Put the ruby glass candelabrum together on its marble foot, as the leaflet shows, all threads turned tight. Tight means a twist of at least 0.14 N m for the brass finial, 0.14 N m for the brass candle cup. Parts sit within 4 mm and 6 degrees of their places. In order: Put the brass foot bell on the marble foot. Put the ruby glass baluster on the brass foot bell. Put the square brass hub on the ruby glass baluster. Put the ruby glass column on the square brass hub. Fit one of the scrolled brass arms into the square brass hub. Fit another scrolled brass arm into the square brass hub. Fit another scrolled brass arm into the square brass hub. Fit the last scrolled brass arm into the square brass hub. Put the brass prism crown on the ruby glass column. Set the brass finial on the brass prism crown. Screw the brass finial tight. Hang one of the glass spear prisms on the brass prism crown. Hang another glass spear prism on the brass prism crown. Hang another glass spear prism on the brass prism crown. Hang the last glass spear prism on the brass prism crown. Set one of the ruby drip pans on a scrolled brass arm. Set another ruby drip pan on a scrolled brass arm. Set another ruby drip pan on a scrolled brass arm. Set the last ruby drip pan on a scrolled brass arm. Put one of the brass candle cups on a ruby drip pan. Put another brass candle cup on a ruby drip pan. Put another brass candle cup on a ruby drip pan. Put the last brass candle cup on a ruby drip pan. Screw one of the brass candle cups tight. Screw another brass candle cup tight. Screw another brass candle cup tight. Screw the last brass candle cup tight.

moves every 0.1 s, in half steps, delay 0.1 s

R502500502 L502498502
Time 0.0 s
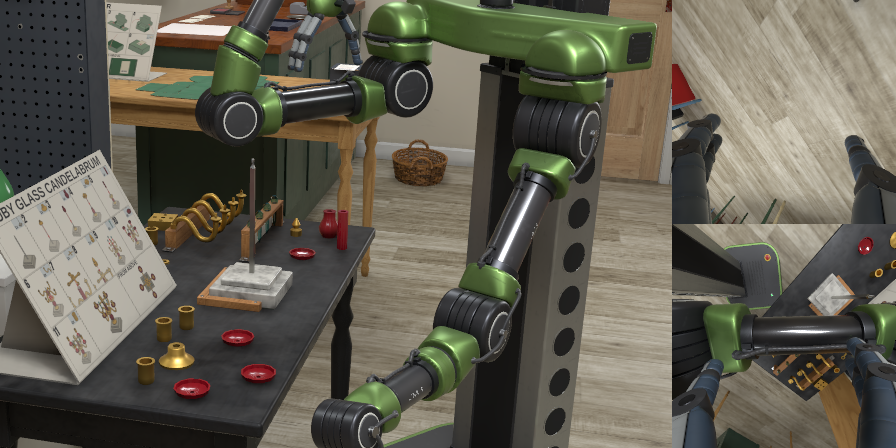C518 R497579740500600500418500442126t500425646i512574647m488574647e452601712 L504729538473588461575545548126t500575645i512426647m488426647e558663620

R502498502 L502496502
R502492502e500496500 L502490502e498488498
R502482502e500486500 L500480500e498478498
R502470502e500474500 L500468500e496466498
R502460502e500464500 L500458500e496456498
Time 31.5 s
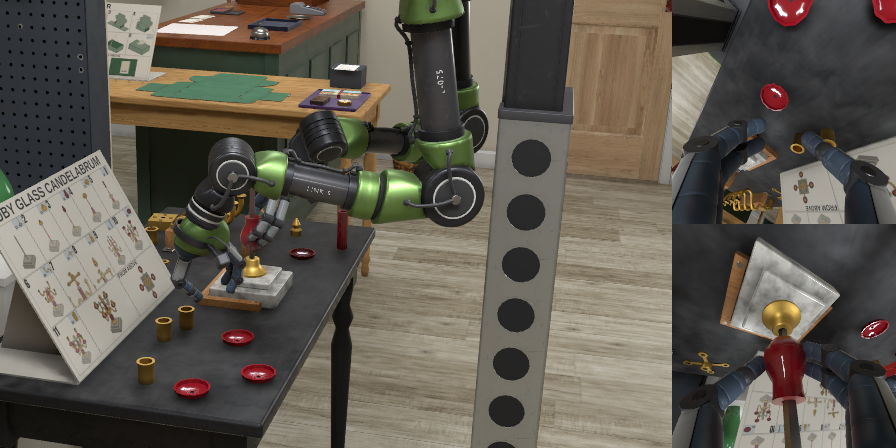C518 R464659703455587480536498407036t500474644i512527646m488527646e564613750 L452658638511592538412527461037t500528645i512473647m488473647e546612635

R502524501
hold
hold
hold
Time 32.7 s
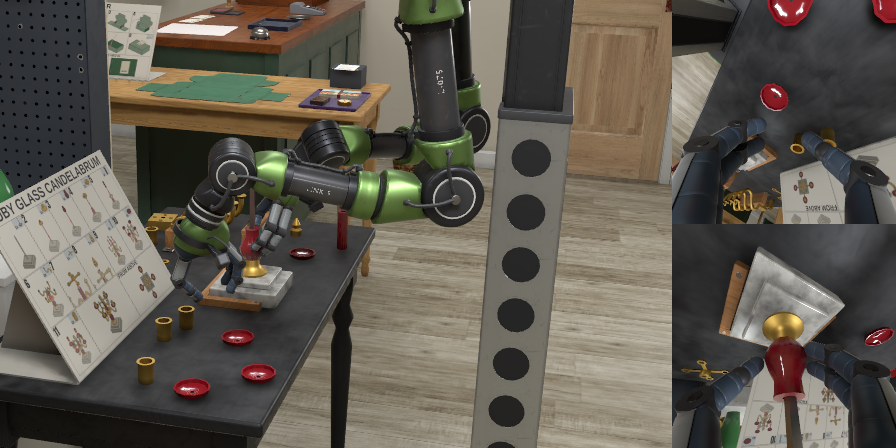C518 R467659704455587480536498407049t500467645i512533646m488534647e567612753 L452658638511592538412527461037t500528645i512473647m488473647e546612635

R538454551499502496500i500507500m500507500
R519458580498506492500m500501500
R486470608498510490500
R458484621500514492500
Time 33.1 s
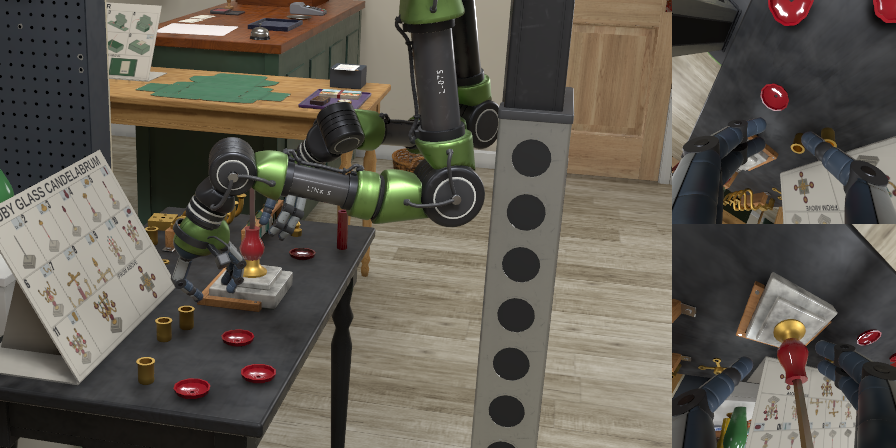C518 R473652713457588480535496406068t500457646i512542646m488543647e575610755 L452658638511592538412527461037t500528645i512473647m488473647e546612635

R436496624503516493500
R423506621505516495500
R415512618505516497500
R410514615505516497500
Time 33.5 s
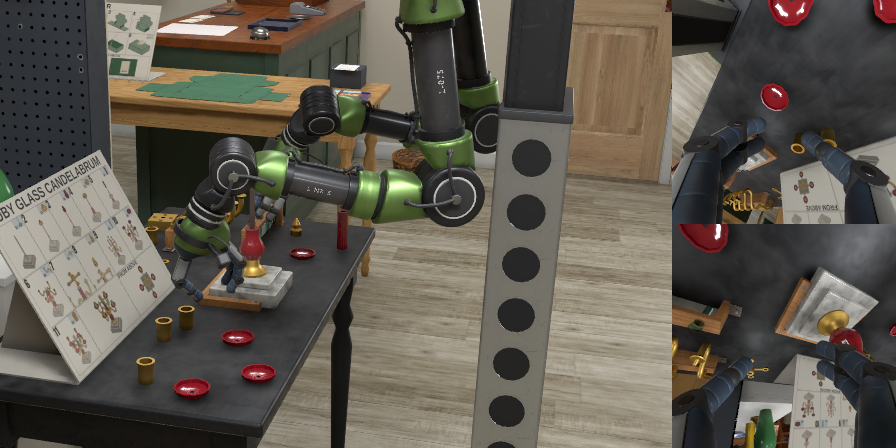C518 R463651733460590484527495404068t500457646i512542646m488542647e572612745 L452658638511592538412527461037t500528645i512473647m488473647e546612635

R410516615505518497500
R409518614505518497500
R407518614506518499500
R407520612506518499500
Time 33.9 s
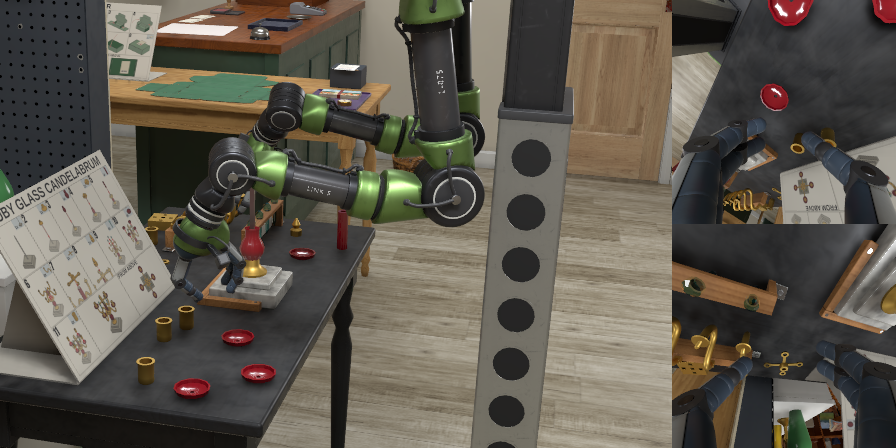C518 R448655752461591490518496402068t500457646i512542646m488542647e557614740 L452658638511592538412527461037t500528645i512473647m488473647e546612635

R407520612506518499500
R409520612505518497500
R407520610505518497500
R409524610505520497500
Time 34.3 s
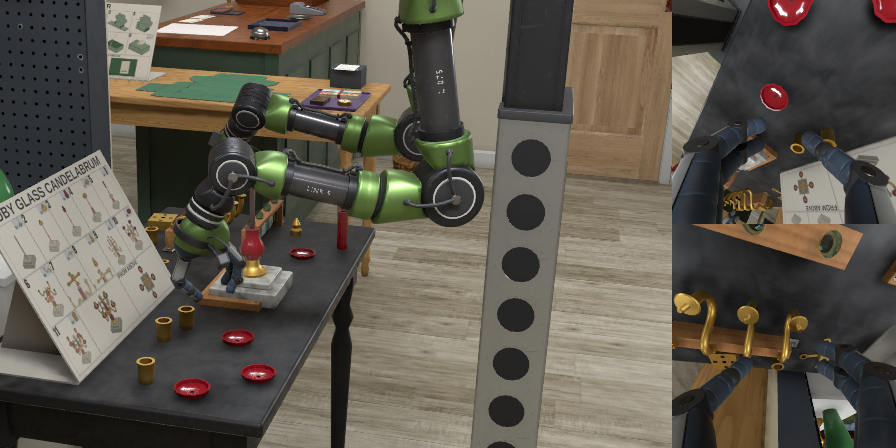C518 R433658771461592496508499400068t500457646i512542646m488542647e538613743 L452658638511592538412527461037t500528645i512473647m488473647e546612635

R408528608505520497500
R410534607503520495500
R416544598503518493500
R427554585500518492500
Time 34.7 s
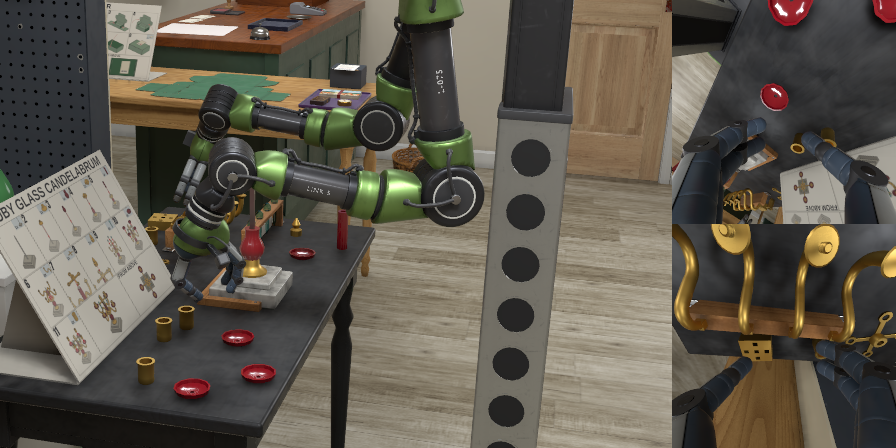C518 R418663789464593501497500400068t500457646i512542646m488542647e518608749 L452658638511592538412527461037t500528645i512473647m488473647e546612635

R450558557501514494500
R472554531499510496500
R490536511
hold
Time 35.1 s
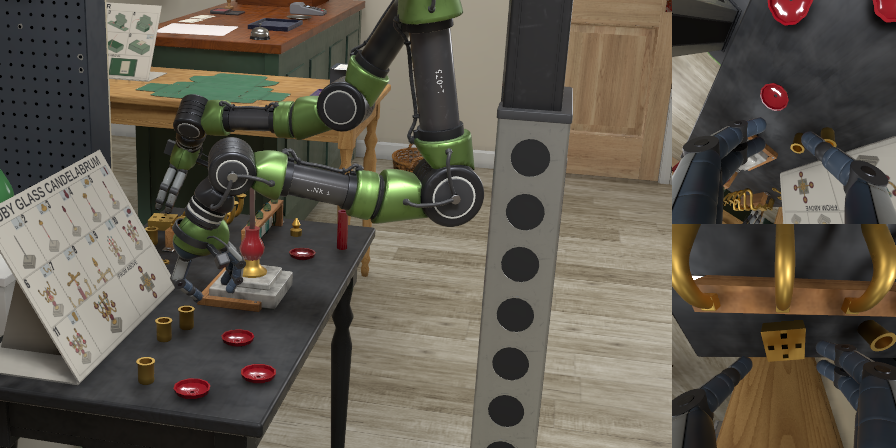C518 R409673799468595503489500401068t500457646i512542646m488542647e506601754 L451658638511592538412527461037t500528645i512473647m488473647e546612635

hold
hold
hold
hold
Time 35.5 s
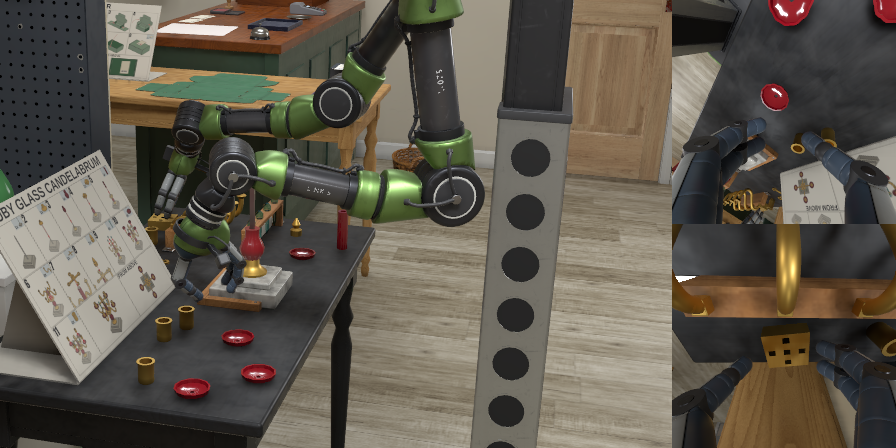C518 R409674799468595504489500401068t500457646i512542646m488542647e506601754 L452658638511592538412527461037t500528645i512473647m488473647e546612635

hold
R500498498
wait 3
R501516498500498500500
R503532495
R503542495
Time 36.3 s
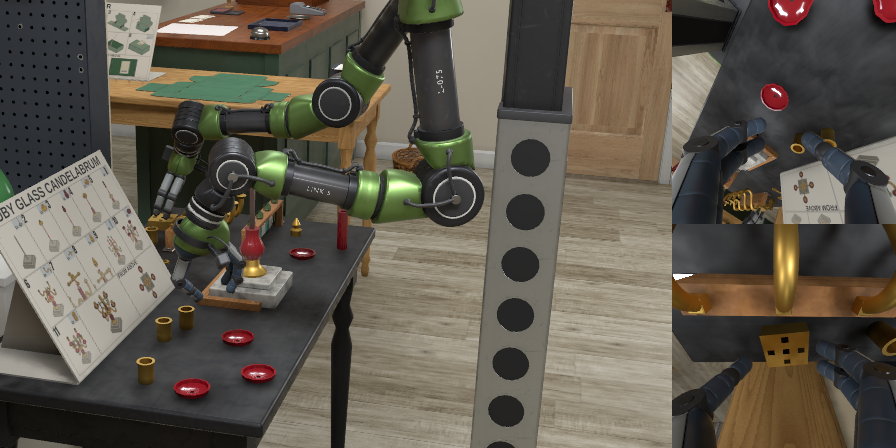C518 R409675798468595503489500401068t500457646i512542646m488542647e505601754 L452658638511592538412527461037t500528645i512473647m488473647e546612635

R501540498
R502526500
R502512500500500500500
hold
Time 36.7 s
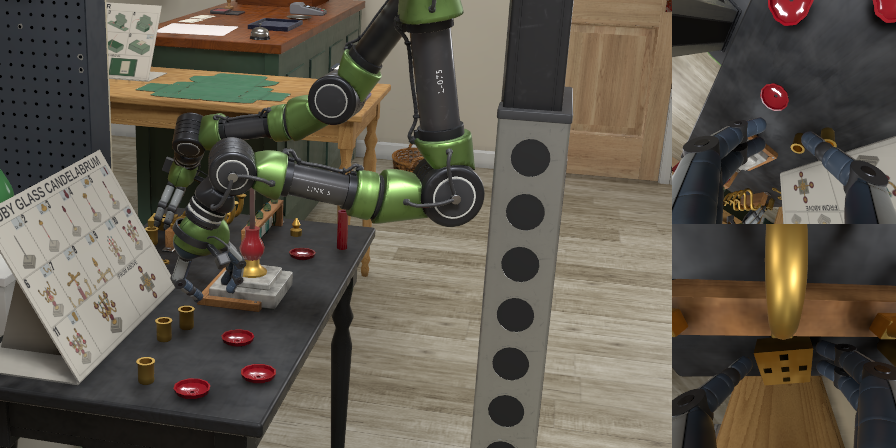C518 R409682798468595503490500401068t500457646i512542646m488542647e503599755 L452658638511592538412527461037t500528645i512473647m488473647e546612635

hold
hold
Rt500508500i500492500m500492500
Rt500512500i500488500m500488500
Rt500504500i500497500m500497500
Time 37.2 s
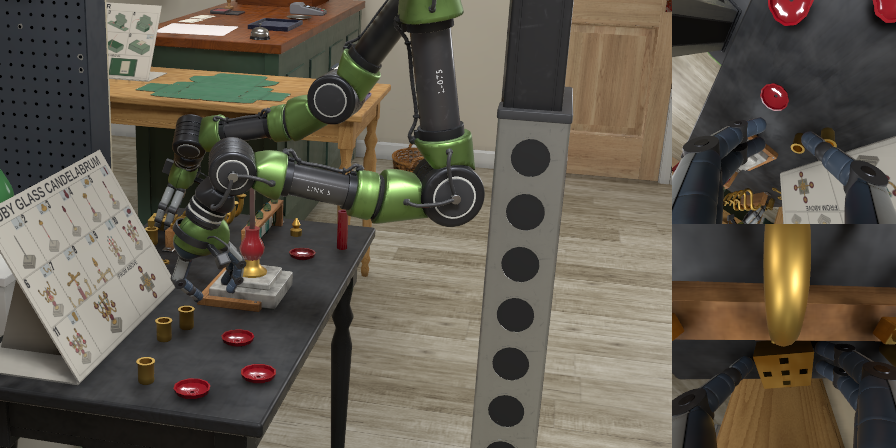C518 R409682798468595503490500401057t500463646i512537647m488537647e503599755 L452658638511592538412527461037t500528645i512473647m488473647e546612635

Rt500507499i500494499m500495499
Rt500515496i500488498m500488498
Rt500525493i500480496m500481496
R502486500t500524493i500480496m500481496
R503464497500498500500t500525492i500478495m500479495
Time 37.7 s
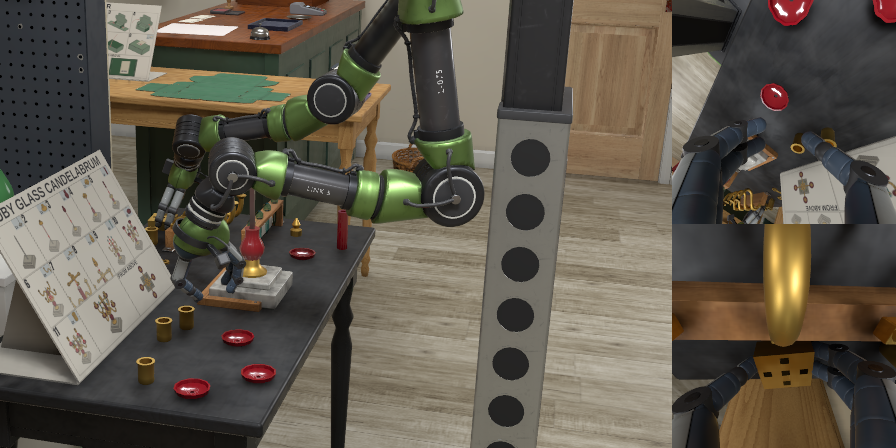C518 R409682798468595503490500401050t500467645i512534646m488534647e503599755 L452658638511592538412527461037t500528645i512473647m488473647e546612635

R511436487500494500500t500524493
R523412468498484500500
R541398447494478499500
R555394430491472498500
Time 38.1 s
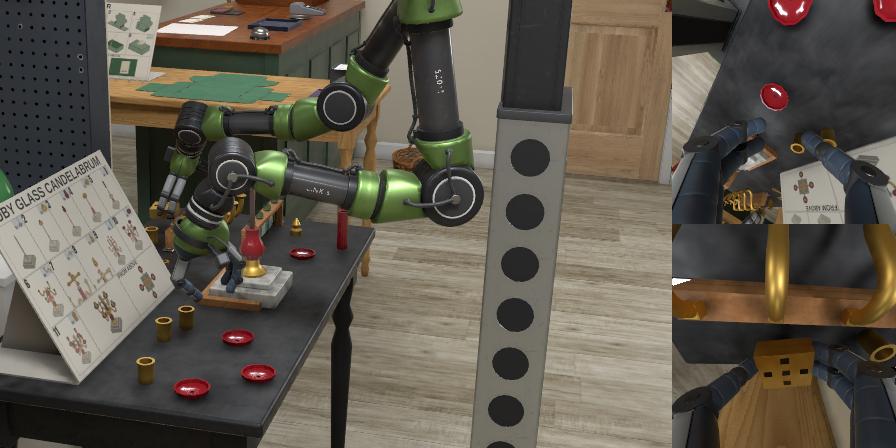C518 R412670794468595500496499400050t500467645i512534646m488534646e512604752 L452658638511592538412527461037t500528645i512473647m488473647e546612635

R565398419491472496500
R570404412491470496500
R571410409491472496500
R570416412489472496500
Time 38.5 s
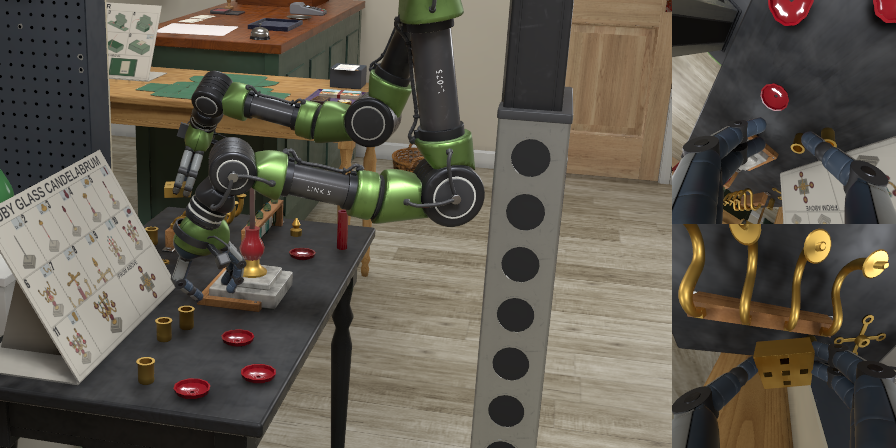C518 R423654780471595491512494401050t500467645i512534646m488534646e525610747 L452658638511592538412527461037t500528645i512473647m488473647e546612635

R562428422491476496500
R549444439493480497500
R534462459495488497500
R519480477
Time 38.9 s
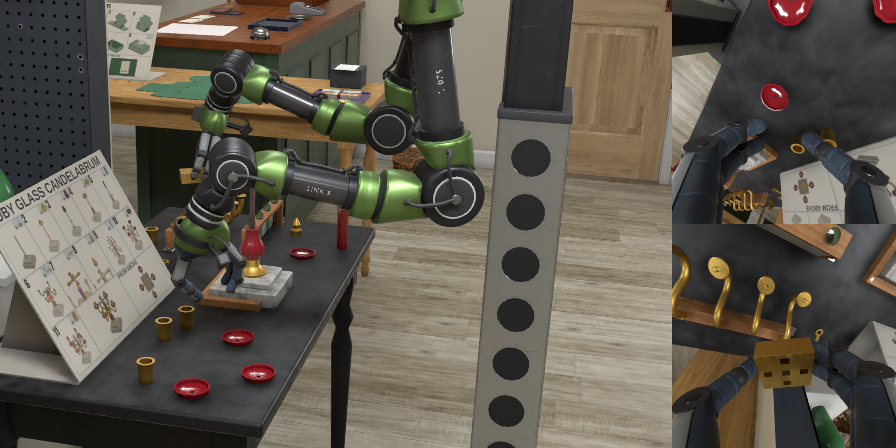C518 R432644769474595484524490403050t500467645i512534646m488534646e532612744 L452658638511592538412527461037t500528645i512473647m488473647e546612635

hold
R503496497498498500500
hold
hold
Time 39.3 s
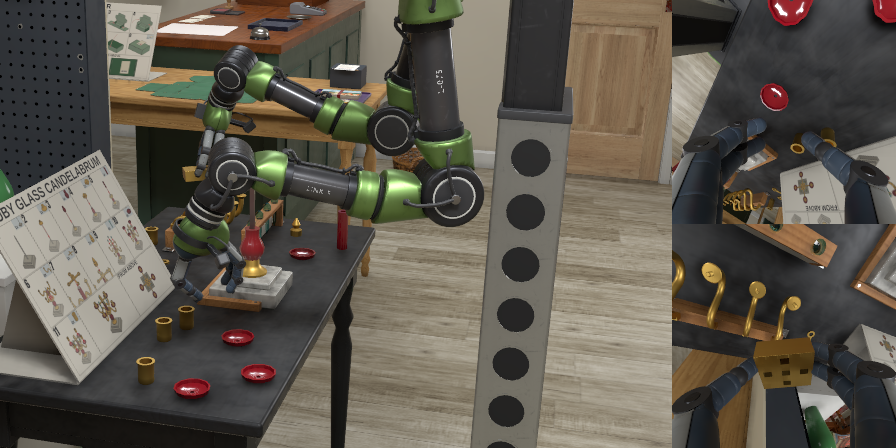C518 R432643768474595482525489404050t500467645i512534646m488534646e533612744 L451658638511592538412527461037t500528645i512473647m488473647e546612635

hold
B499501500
B493506500
B481515501
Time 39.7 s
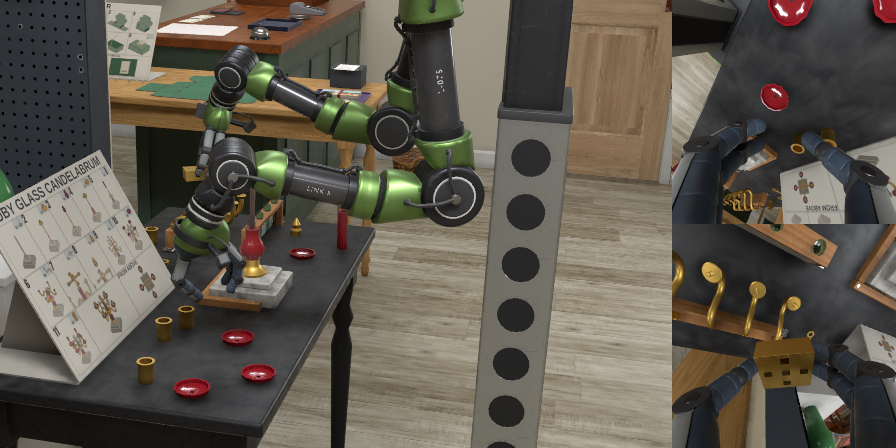C518 R433644767474595482525488404050t500467645i512534646m488534646e533612743 L452658638511592537412527461037t500528645i512473647m488473647e547612634

B469525502
B460532502
B457535502
B460532502
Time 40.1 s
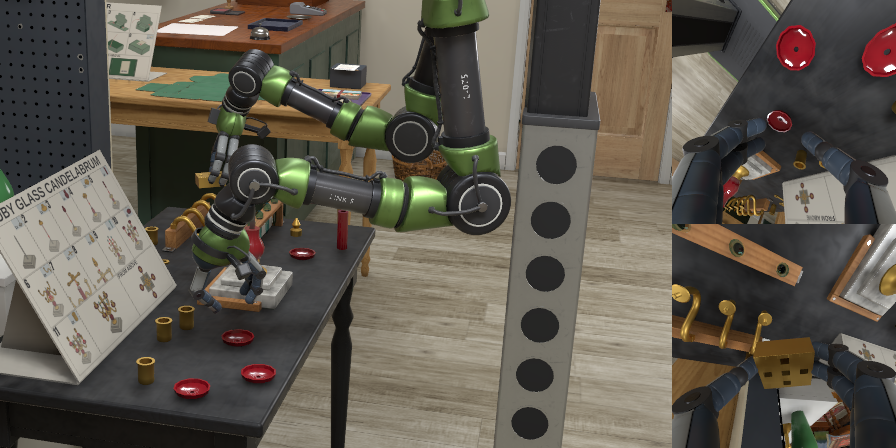C518 R445643751474595482526489404050t500467645i512534646m488534646e545612728 L465658622511592538412527460037t500528645i512473647m488473647e559612620

B469525502
B481515501
hold
hold
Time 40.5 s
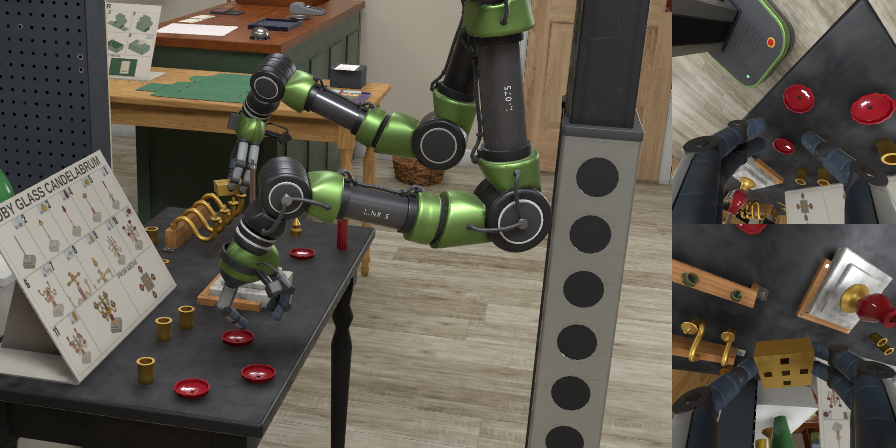C518 R452643741474595482526489404050t500467645i512534646m488534646e552612719 L472658612510592538412527460037t500528645i512473647m488473647e566612610

hold
hold
hold
hold
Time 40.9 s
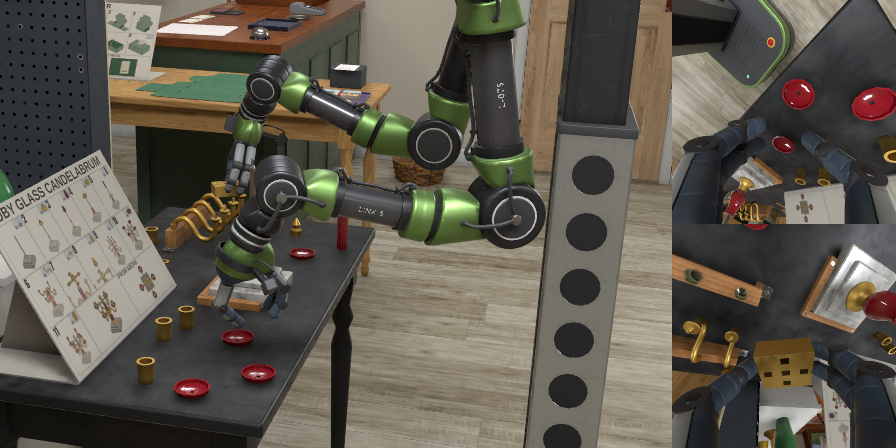C518 R451643742475595482526488404050t500467645i512534646m488534646e552612719 L471658613511592538412527460037t500528645i512473647m488473647e566612611

hold
hold
hold
hold
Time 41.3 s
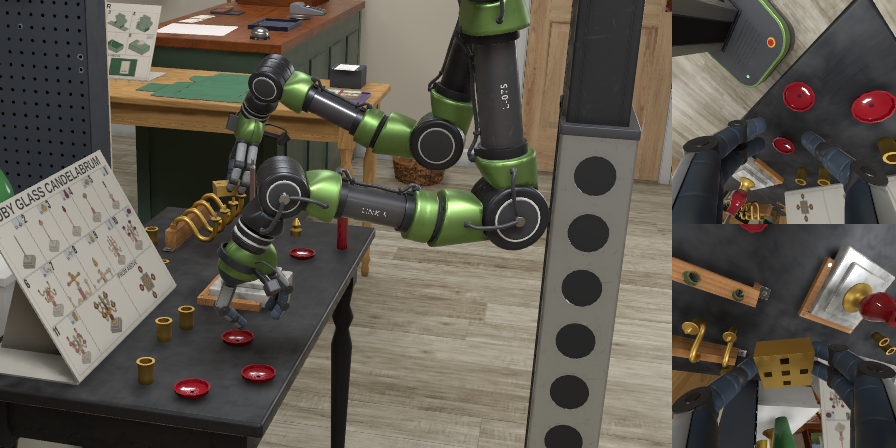C518 R451643742475595482526489404050t500467645i512534646m488534646e552612719 L471658613511592538412527460037t500528645i512473647m488473647e566612610

hold
hold
hold
R505480487500488502500
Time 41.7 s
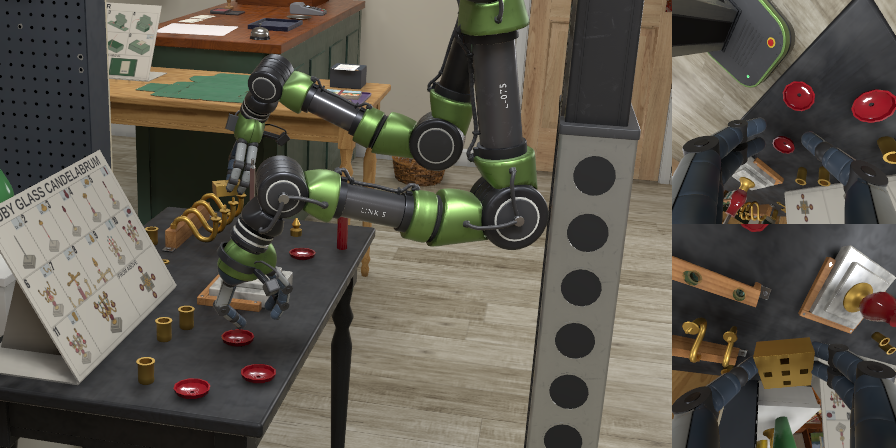C518 R451643742474595482526489404050t500467645i512534646m488534646e552612719 L471658613511592538412527460037t500528645i512473647m488473647e566612611

R508460474499476504500
R514430454497458507500
R521410438497446507500
R526396424498436509500
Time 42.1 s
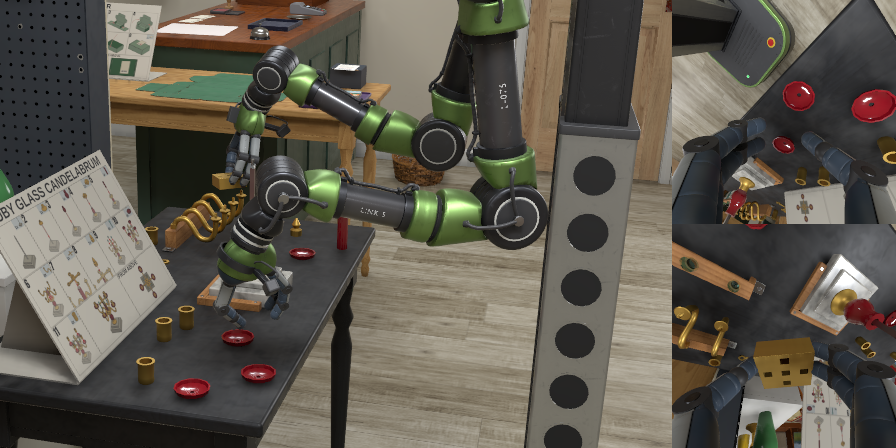C518 R453634736476594476544489411050t500467645i512534646m488534646e553612719 L471658613511592538412527460037t500528645i512473647m488473647e566612611

R527392418498430511500
R530394413501426512500
R533400409503422512500
R538420403505418511500
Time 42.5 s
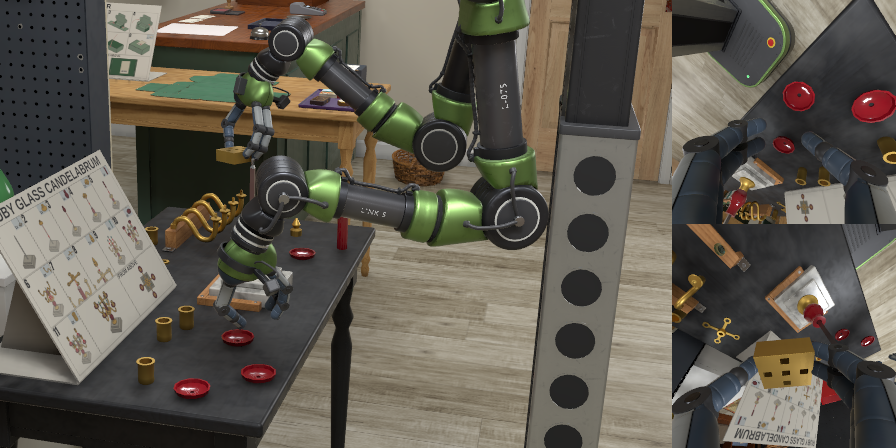C518 R457617721482593468576493436050t500467645i512534646m488534646e552612718 L471658613511592538412527460037t500528645i512473647m488473647e566612611

R542442403508420508500
R538468414510432506500
R530488434510448506500
R519498459505468503500
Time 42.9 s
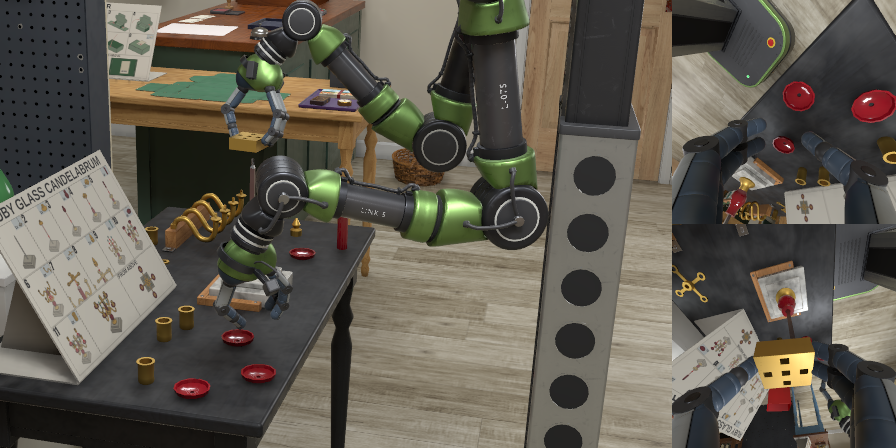C518 R464610707491594468596499471050t500467645i512534646m488534646e552612716 L471658613511592538412527460037t500528645i512473647m488473647e566612611

R512500481502484502500
R505498495
hold
hold
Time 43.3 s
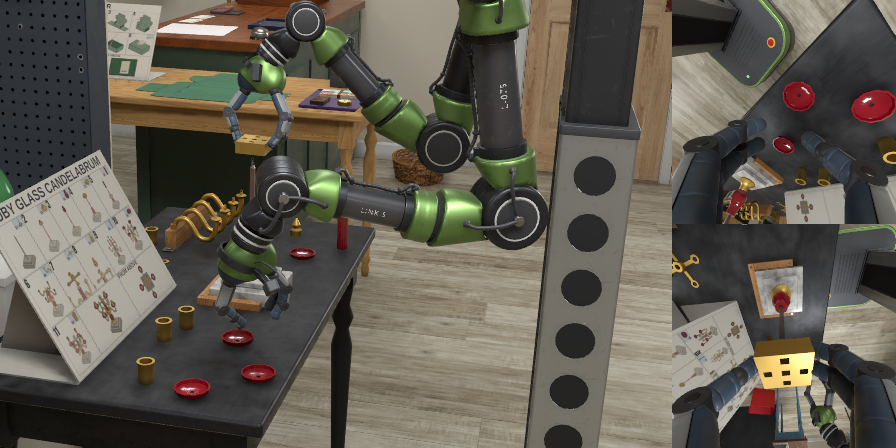C518 R465611705493595469597500478050t500467645i512534646m488534646e553612716 L471658613511592538412527460037t500528645i512473647m488473647e566612611

R500510502498498498500
R497522503495498497500
R497532503
R498534502
R502538502
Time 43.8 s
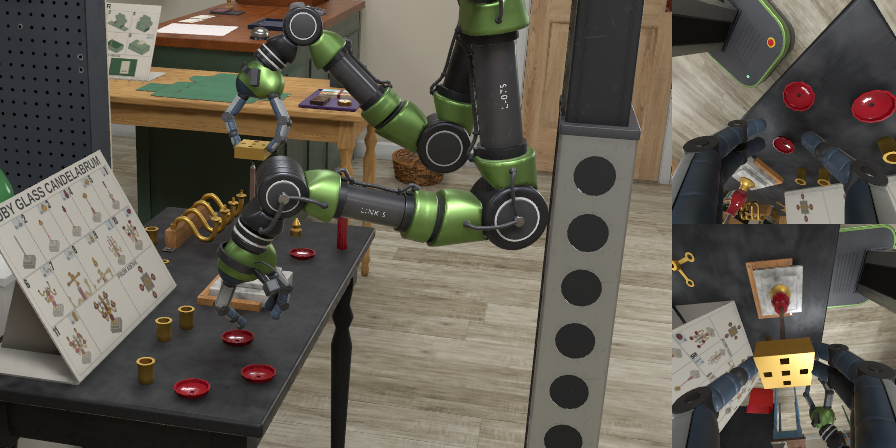C518 R464614705495594467598498479050t500467645i512534646m488534646e554613716 L471658613511592538412527460037t500528645i512473647m488473647e566612611

R504542499
R504560499
R504582499
R502602502500500502500
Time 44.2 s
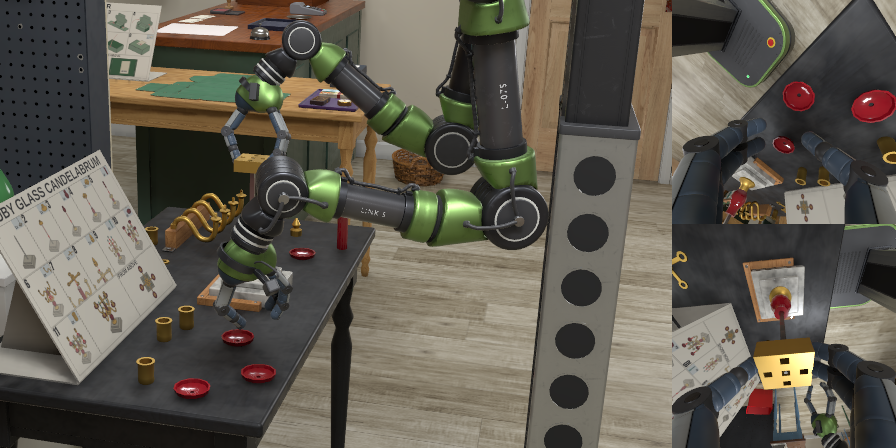C518 R464623705495594467598498479050t500467645i512534646m488534646e560613716 L471658613511592538412527460037t500528645i512473647m488473647e566612611

R502608502
R504602501
R504588501
R504568501
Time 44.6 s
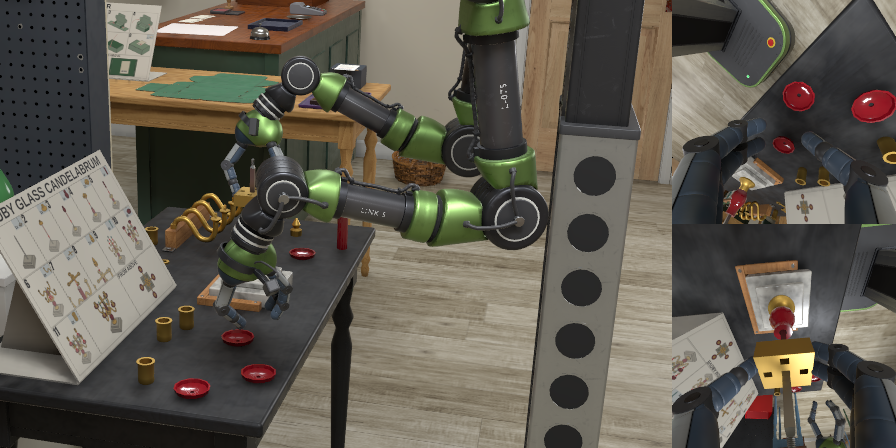C518 R464640705494594467598498479050t500467645i512534646m488534646e567614716 L471658613511592538412527460037t500528645i512473647m488473647e566612611

R502548502
R502528502
hold
hold
